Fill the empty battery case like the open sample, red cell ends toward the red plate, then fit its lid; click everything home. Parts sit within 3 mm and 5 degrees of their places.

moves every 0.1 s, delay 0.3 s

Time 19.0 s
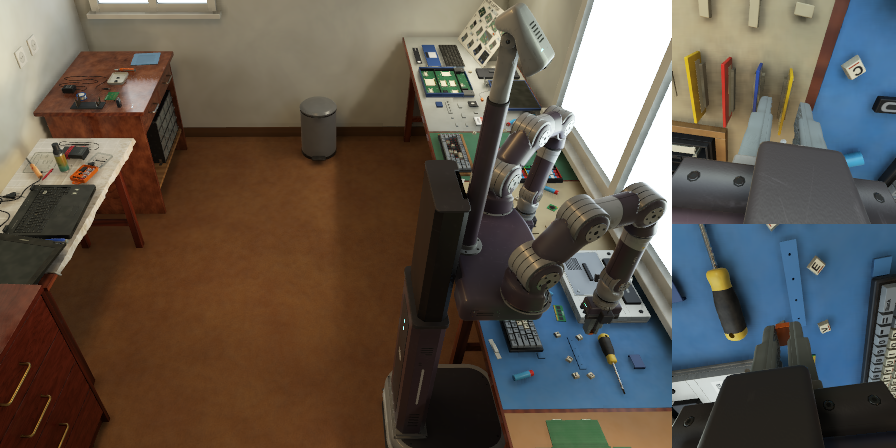C541 R701836510500600500400500496013e690710508 L675853626500600500503500400025e679726630

L499499499
R500499501 L499498499
R501499507 L499491499
R503499515 L500481499
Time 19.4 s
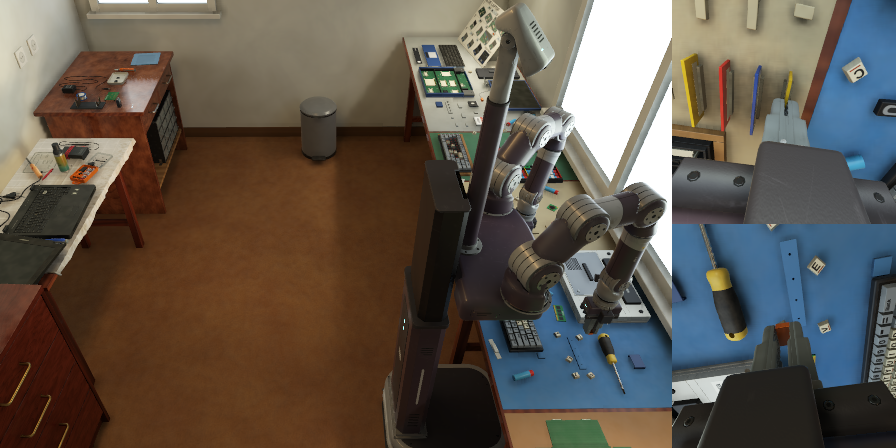C541 R701836510500600500400500496013e690710508 L675854626500600500503500400002e679727630

R506499530 L502465497
R508500543 L507454494
R509500549 L522458485
R509499548 L537470476
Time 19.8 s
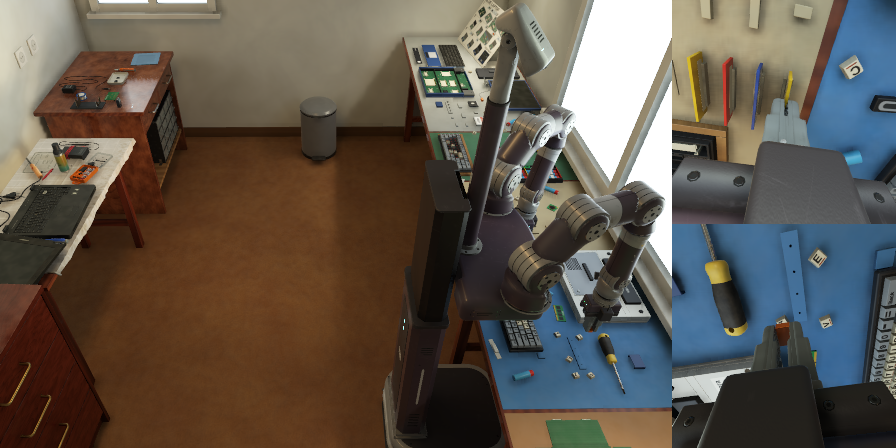C541 R702836514500600500400500496013e690710511 L675850626500600500503500400002e679723630

R508499538 L546484471499499500500
R505500524 L545493471
R501500511 L535497478
L522498485
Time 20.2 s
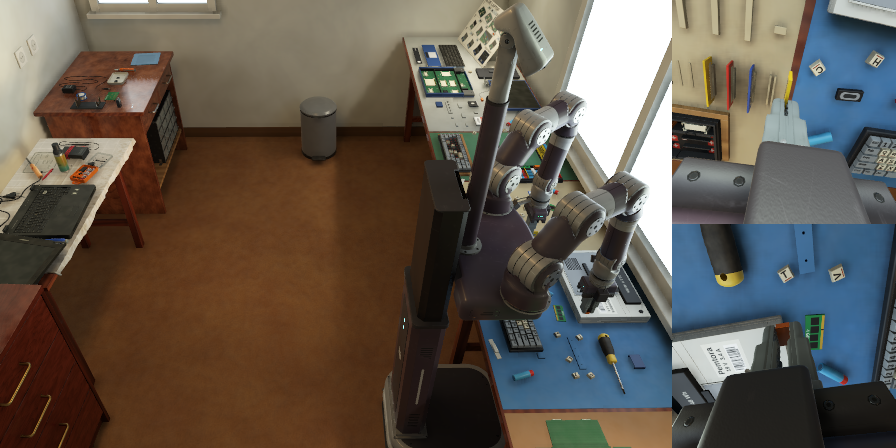C541 R706836533500600499400500496013e687712523 L684834620500600501503501400002e681707618

R499498500 L511499492
hold
hold
R499500499
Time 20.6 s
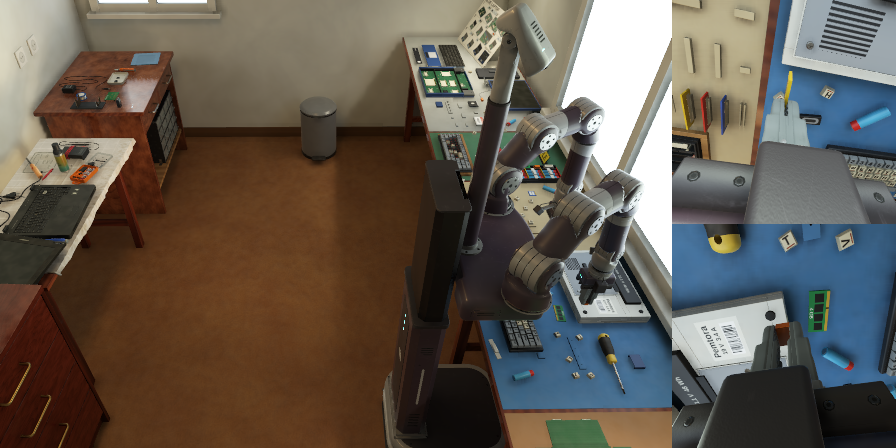C541 R707836539500600499400500496013e686714527 L699832611500600500504500400002e687706607

hold
hold
hold
hold
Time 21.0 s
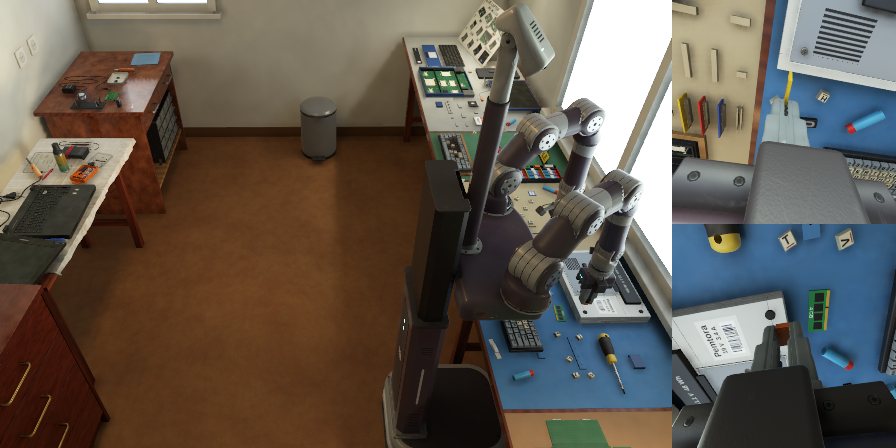C541 R707836540500600500400500496013e686714527 L700833610500600499504499400002e687707606

hold
B497500500
B487500500
B473500500
L496497499 B459500500
B448500500
B441500499
